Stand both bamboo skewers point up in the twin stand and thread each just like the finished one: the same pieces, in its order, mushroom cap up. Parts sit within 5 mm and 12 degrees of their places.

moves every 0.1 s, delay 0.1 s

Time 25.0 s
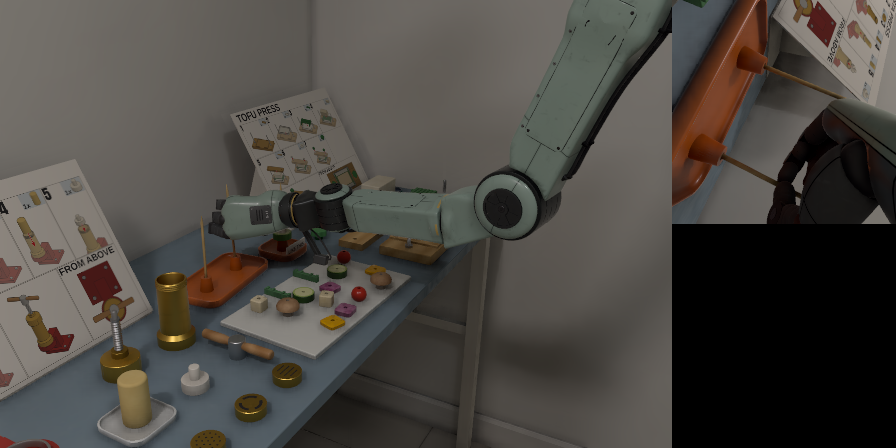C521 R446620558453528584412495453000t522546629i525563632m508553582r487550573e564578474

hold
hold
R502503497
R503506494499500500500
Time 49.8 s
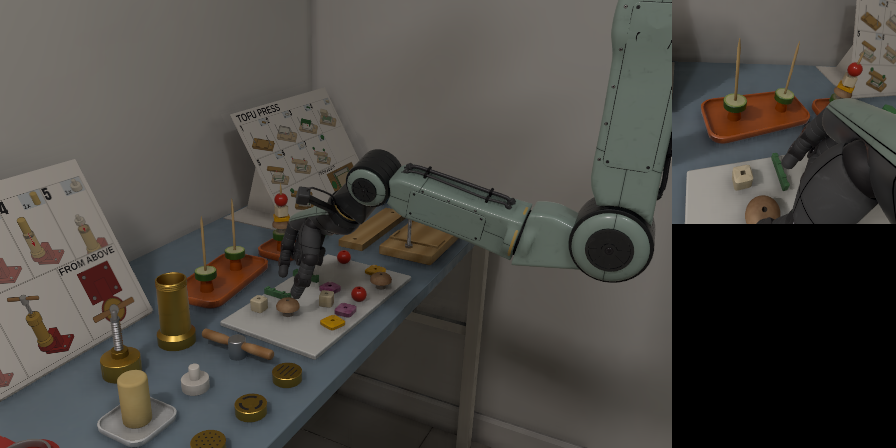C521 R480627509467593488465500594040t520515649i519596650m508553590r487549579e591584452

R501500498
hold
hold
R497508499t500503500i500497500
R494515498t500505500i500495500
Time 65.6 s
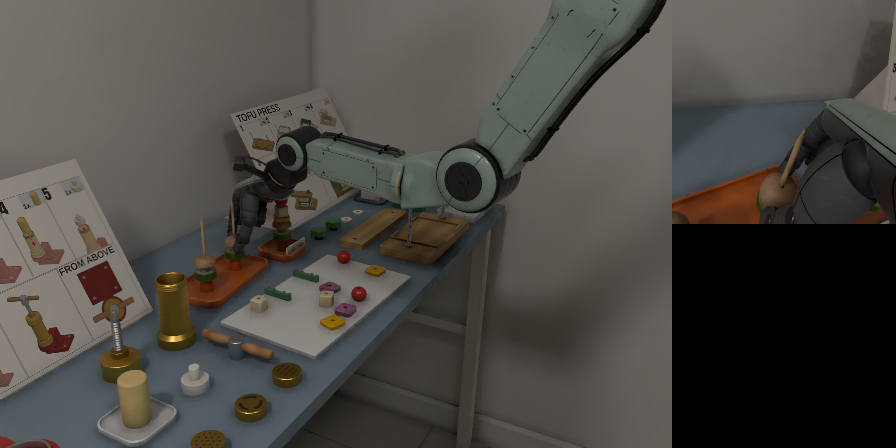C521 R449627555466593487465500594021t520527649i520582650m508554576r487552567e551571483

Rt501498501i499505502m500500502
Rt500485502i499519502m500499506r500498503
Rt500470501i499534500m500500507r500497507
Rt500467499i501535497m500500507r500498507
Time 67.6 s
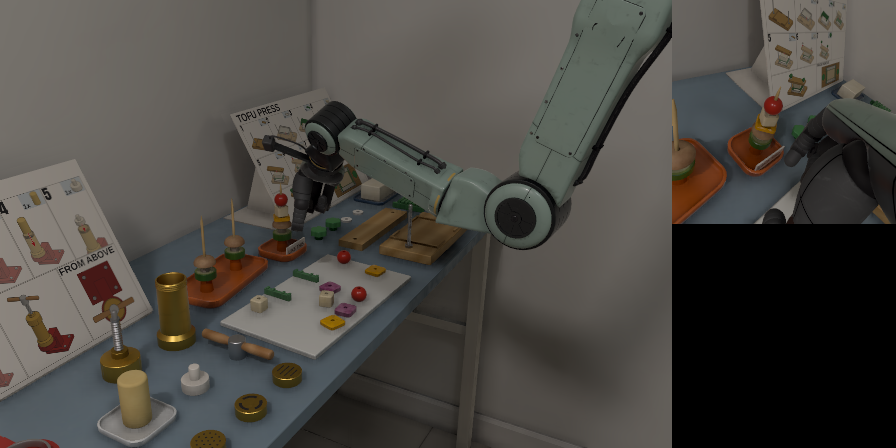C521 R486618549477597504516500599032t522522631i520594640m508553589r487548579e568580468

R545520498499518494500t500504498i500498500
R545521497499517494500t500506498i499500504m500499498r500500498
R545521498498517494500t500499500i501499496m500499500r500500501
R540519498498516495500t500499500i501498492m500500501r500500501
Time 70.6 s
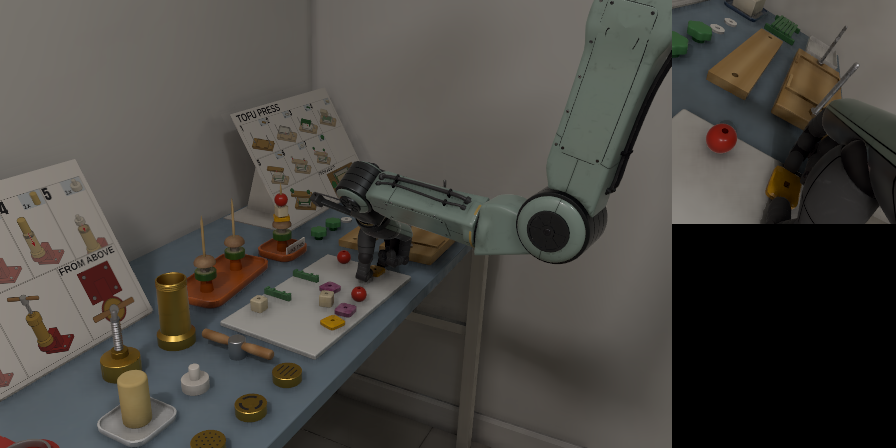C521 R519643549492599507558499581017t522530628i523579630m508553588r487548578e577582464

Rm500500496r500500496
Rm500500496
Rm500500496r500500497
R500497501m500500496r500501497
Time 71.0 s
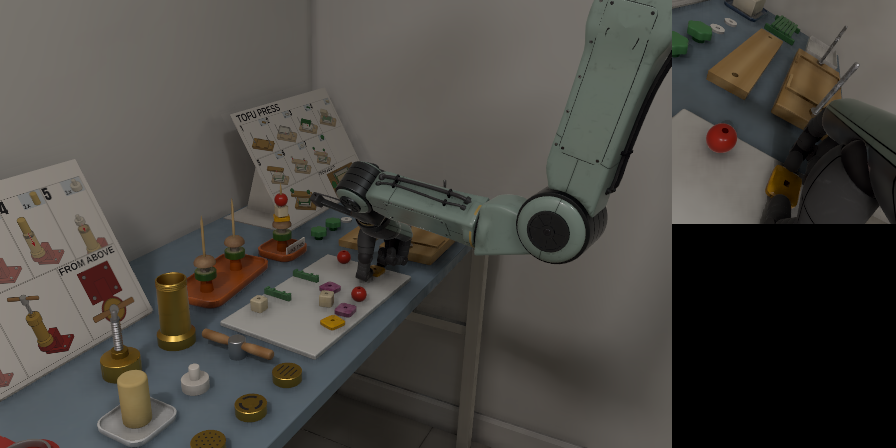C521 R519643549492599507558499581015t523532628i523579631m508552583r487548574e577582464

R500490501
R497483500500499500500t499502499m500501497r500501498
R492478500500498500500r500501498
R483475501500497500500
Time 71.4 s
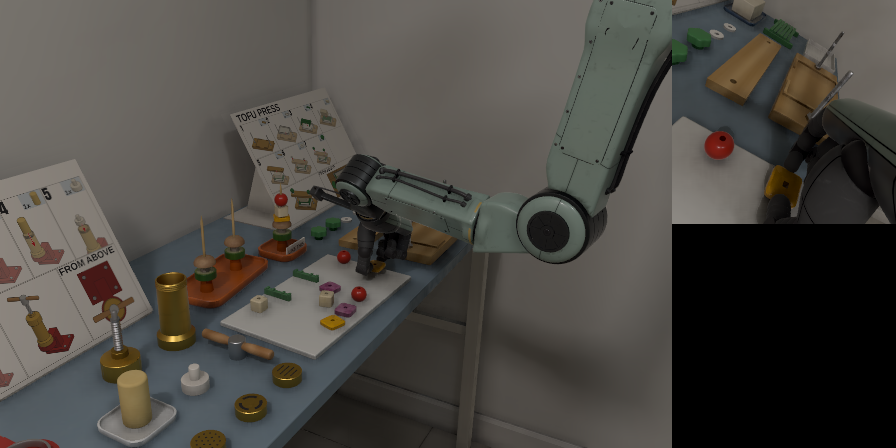C521 R518638549492599507557499582015t523532629i524579631m508553579r487550571e576582464

R471473502500496500500
R462473502500496499500
R456474502500496499500
R454476503499495500500
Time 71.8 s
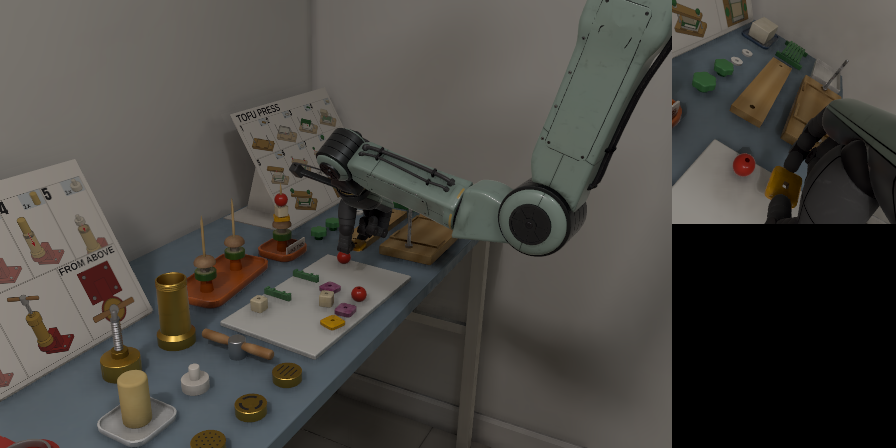C521 R502625550492599507552498585015t522532629i524579631m508553578r487550569e565579470

R454477503499495501500
R454478502500495501500
R453478502500495500500
R453479502500495500500
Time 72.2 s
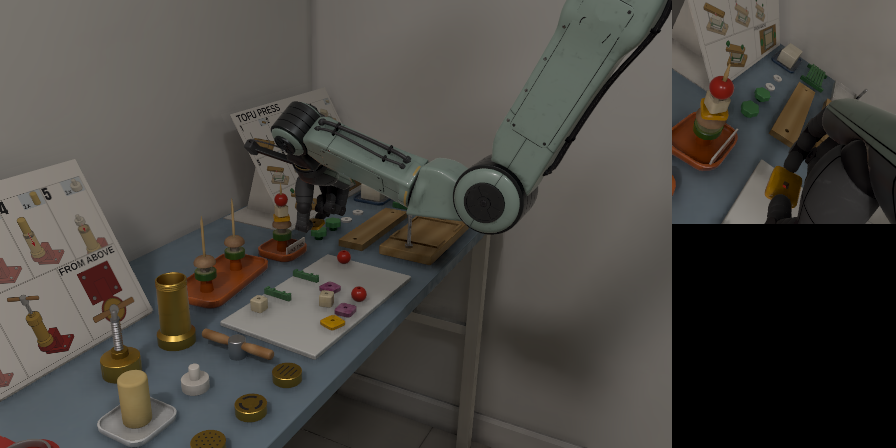C521 R484616550492599506546499589015t522532629i524579631m508553578r487550569e549572476

R453480503500495501500
R458482503500495501500
R465484502500496501500
R472487502500497501500
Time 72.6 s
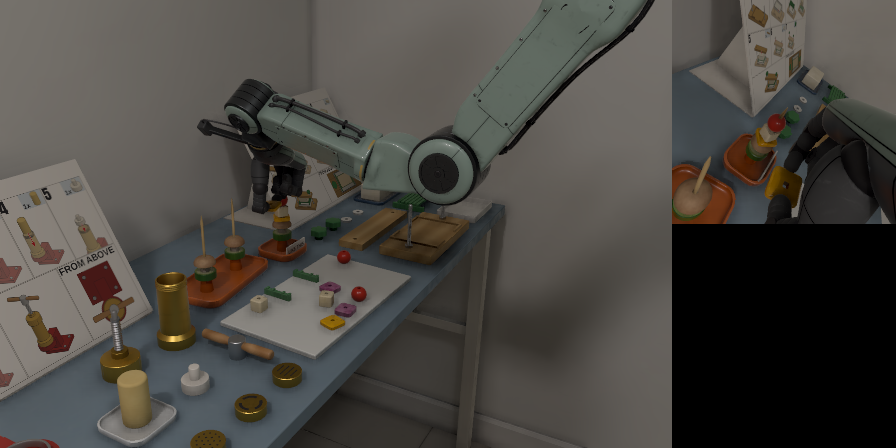C521 R462607552491599505539499592015t522532629i524579631m508553578r487550569e535563480

R476489502500498500500
R483493501500498500500
R493497500
R499499500
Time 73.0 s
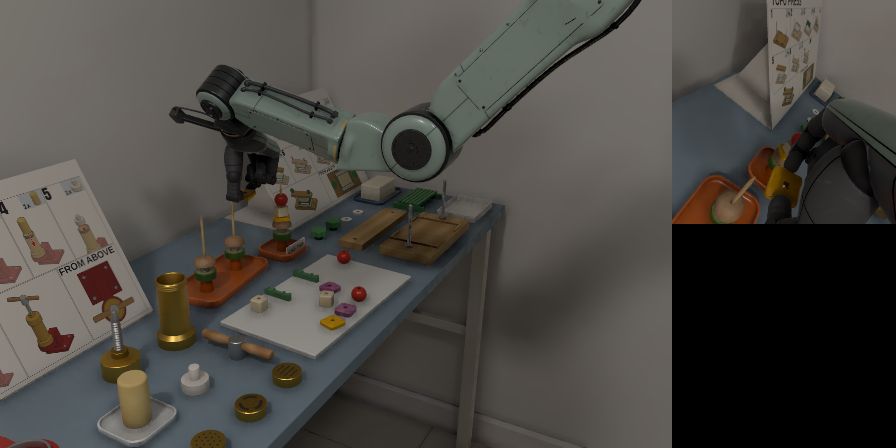C521 R455604552491600505537499593015t522532629i524579631m508553578r487550569e529558482

hold
hold
R492501502499500502500
R484502504497500503500
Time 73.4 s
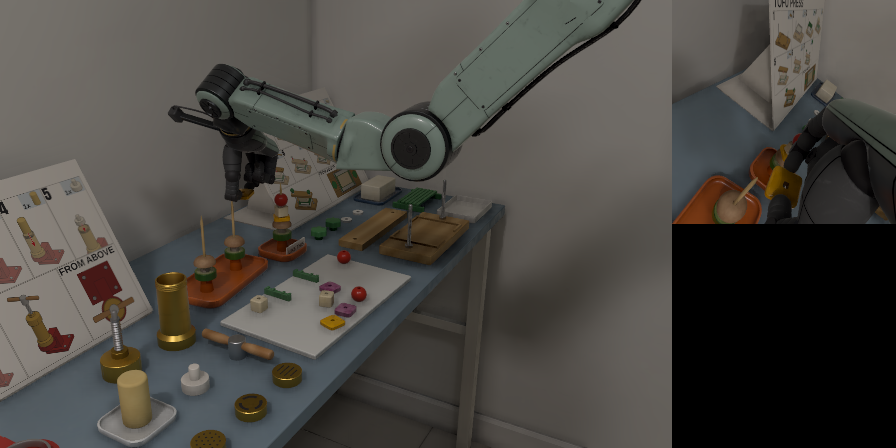C521 R454604552491599505536499593015t522532629i524579631m508553578r487550569e529558483

R484501505497500503500
R488501504498500503500
R495502503
R500502502
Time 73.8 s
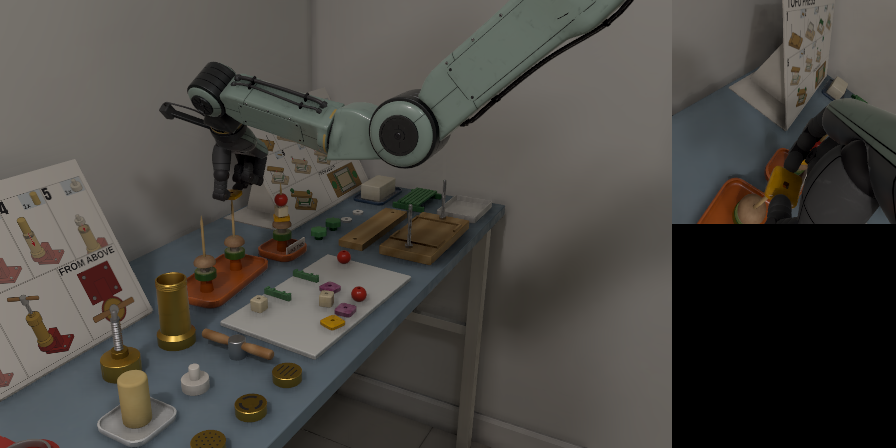C521 R448605554487599501536504593015t522532629i524579631m508553578r487550569e525554485

R502503501
R502503501
R502504502
R501505501
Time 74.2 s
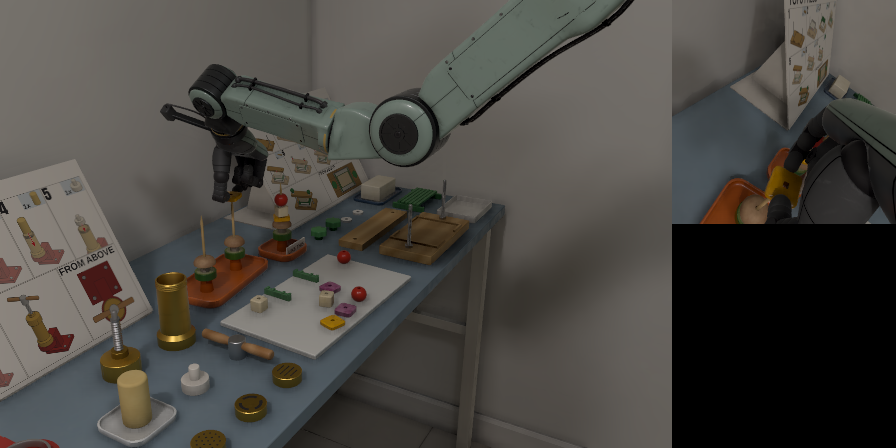C521 R448606555486599501536504593015t522532629i524579631m508553578r487550569e526554485

R500507500
R499509499
R499512499t501502499r500501500
R500516499
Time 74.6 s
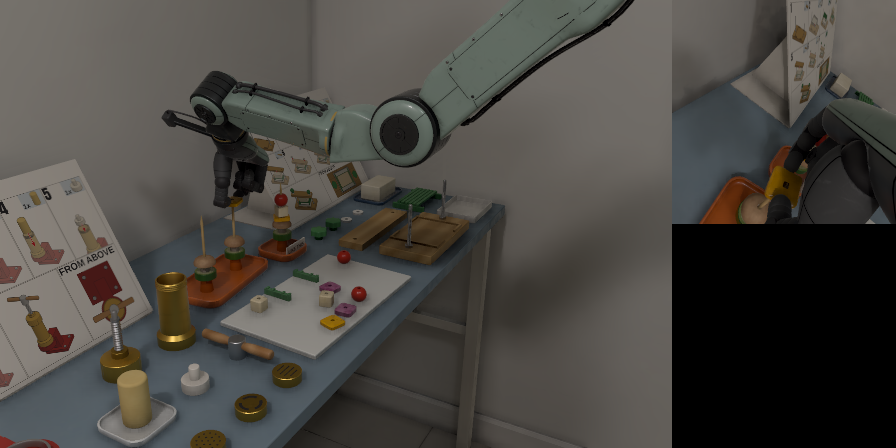C521 R448610555486599501536504593015t522532629i524579631m508553578r487550569e526554485

R500522500
R500526500
R500523500
R500518500
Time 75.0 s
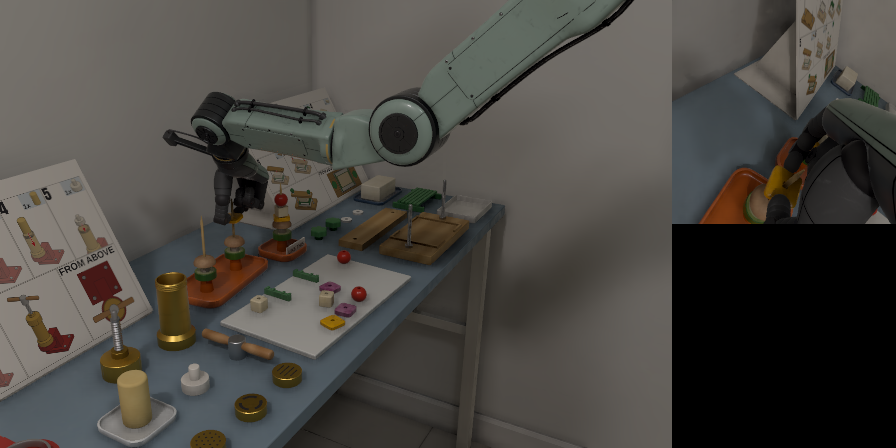C521 R448620555487599501536504593015t523532629i524579631m508553578r487551569e525554486

R500513500
R501510500
R501505500
hold
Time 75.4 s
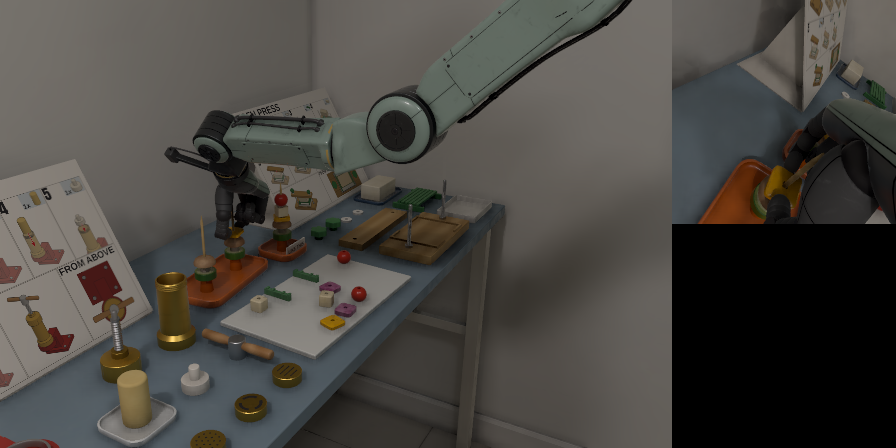C521 R449625555486599501537504593015t523532629i524579631m508553578r487551569e525553486

R500500500
hold
Rt500502499i500497499
R500501500t500501500i500499500
Rt500499500i500501500
R500501500
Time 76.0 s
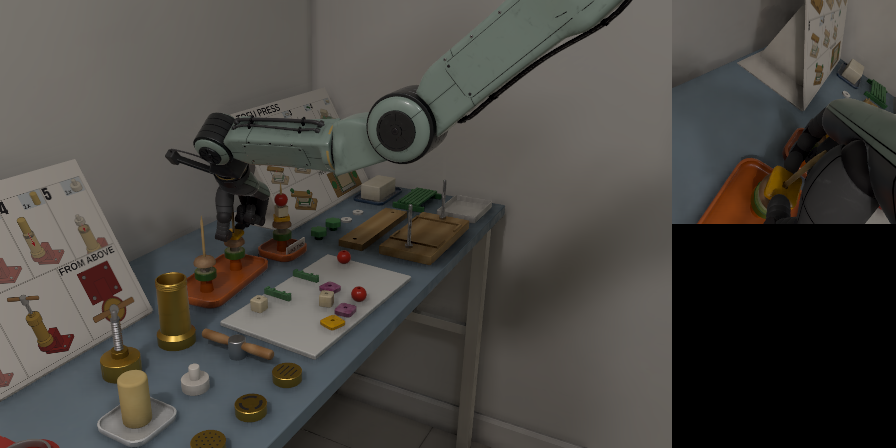C521 R448626555486599501536504593015t523532630i523579631m508553578r487551569e525553486

Rt500499500i500501500
Rt500498500i500501500
Rt500496501i500503500
Rt500493500i499508500m500499503r500499503
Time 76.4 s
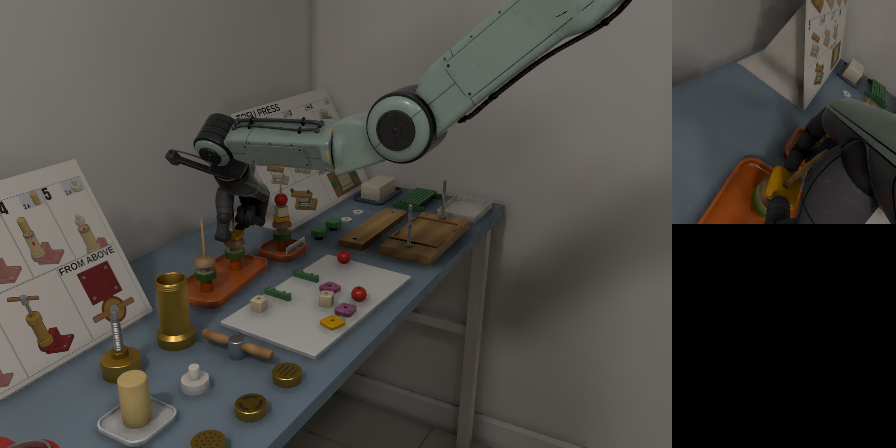C521 R449626555486599501536504593018t523530629i523581631m508553578r487551569e525553486

Rt499493499i498509499m500499507r500498506
Rt499496499i499506500m500500507r500498507
R504499498500499500500t500501500i499500500m500500507r500499506
R511496495500496500500i500498500
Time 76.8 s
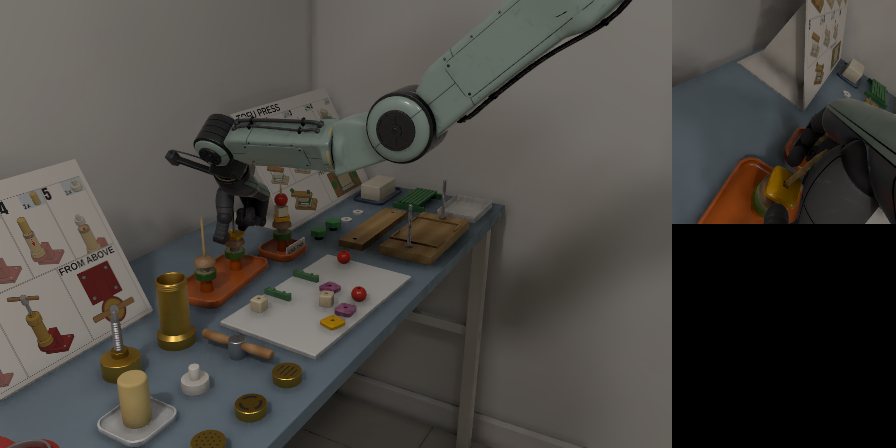C521 R449626554486599501536504593029t522523629i522589631m508552586r487549577e526554485

R518494492500493500500t500502500m500500503r500500502
R521494488500491500500r500500502
R522496484501488499500
R523498480501485499500
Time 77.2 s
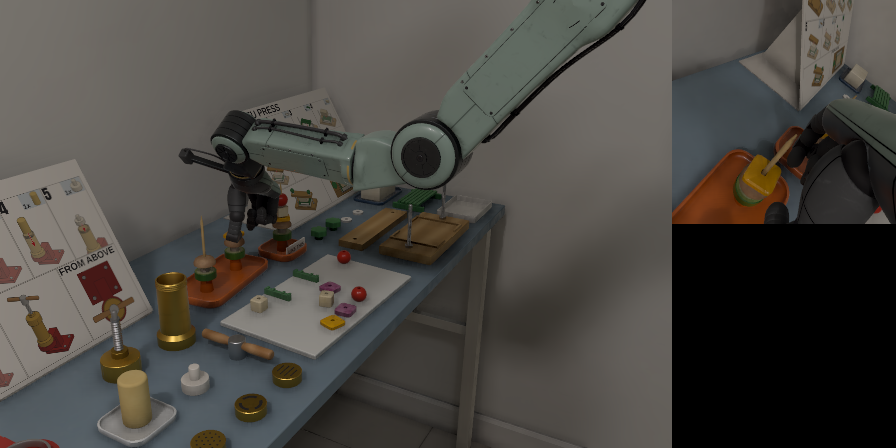C521 R457623550486599500525504597026t522525629i522588630m508552589r487549579e539566479

R525501476500483500500
R527502473500482500500
R528503470501481499500
R527505468501481499500
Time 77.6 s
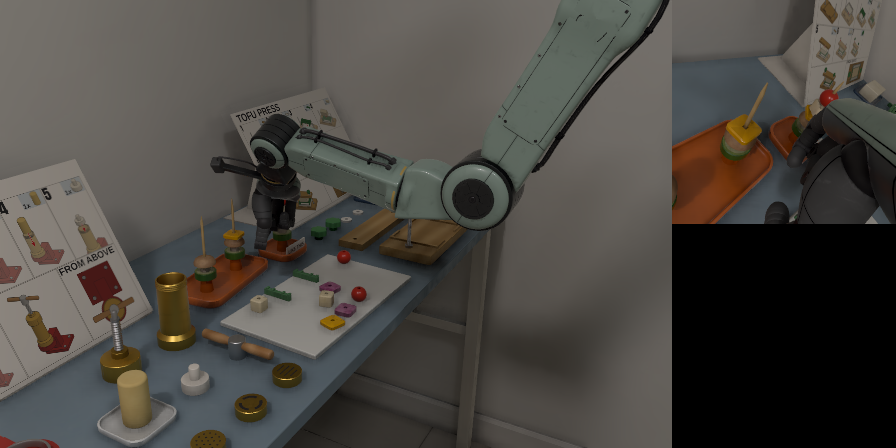C521 R470624537488599498495502600026t522525629i522587630m508552589r487549580e558577469

R527507467501481500500
R527508467500481500500
R527510466500481500500
R528511465500481500500
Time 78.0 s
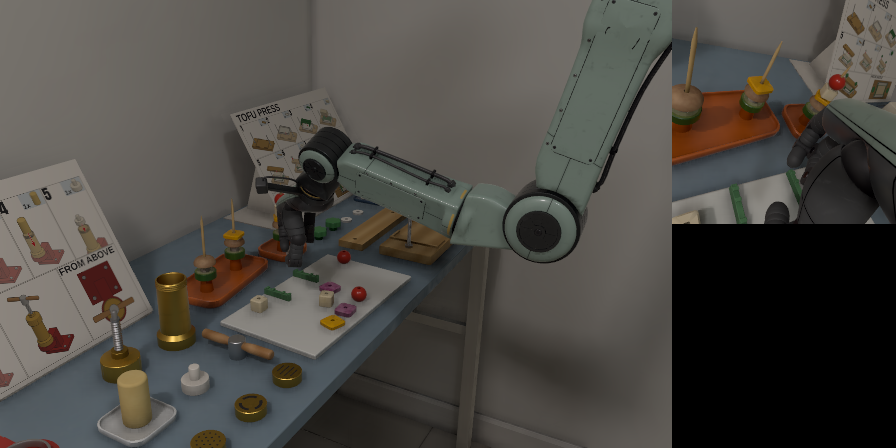C521 R481627523489599496467500594026t522525629i522587630m508552589r487549580e578583459

R528511463500481500500
R527510464501482500500
R524509468501485500500
R521509472500487500500
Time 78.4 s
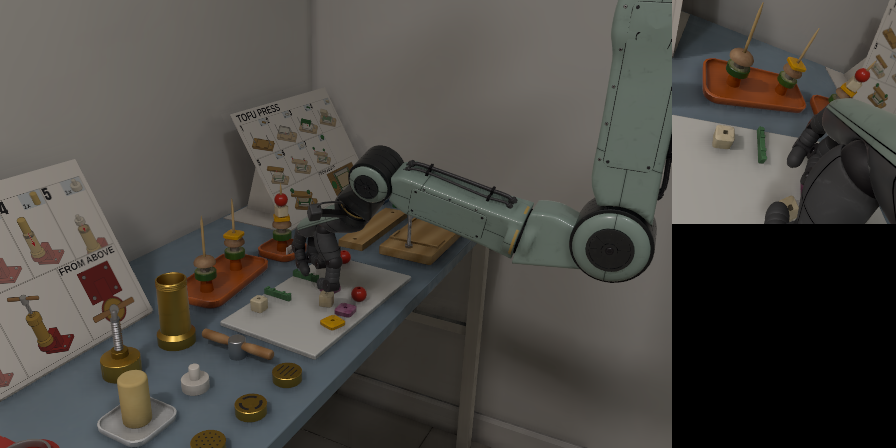C521 R492631509491599495445499584026t522525629i522587630m508552589r487549580e597583450

R517507476499489500500
R512505483499493500500
R506503492500497500500
hold
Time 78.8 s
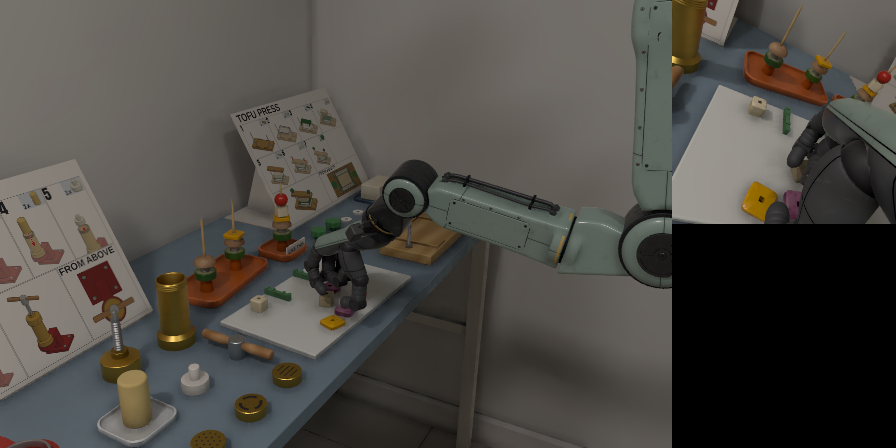C521 R499633500491599494434498575026t522525629i522587630m508552589r487549580e605582446

hold
R498509498499500500500
R496516496
R497517497
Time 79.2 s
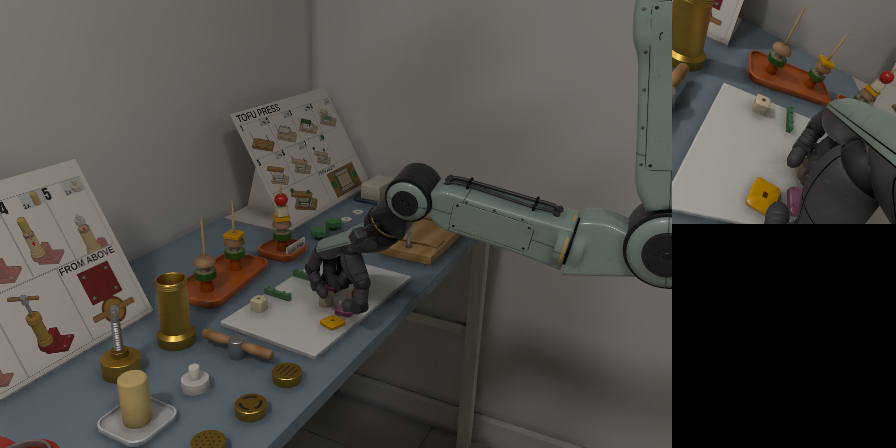C521 R498636499491599494434499575026t522525629i522587630m508552589r487549580e604582446

R498515499
R499513499
R500510499
R500506500
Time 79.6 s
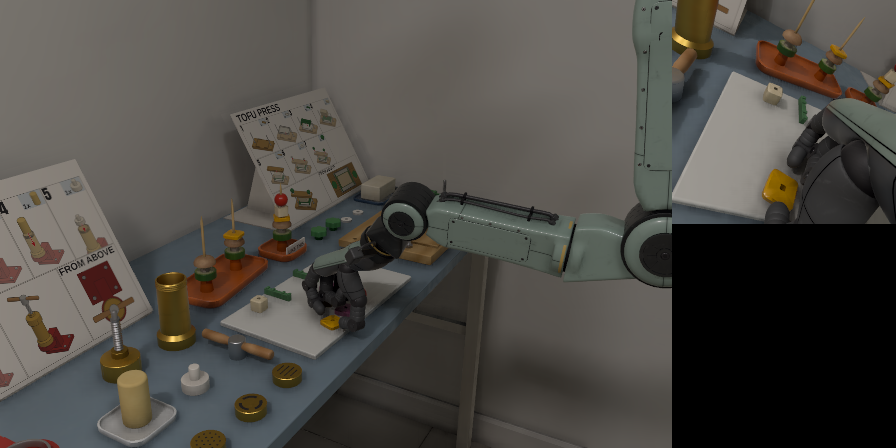C521 R497643498491599494434499575026t522525629i522587630m508552589r487549580e604582447

hold
hold
Rt500504500i500497500
Rt500505500i501495500
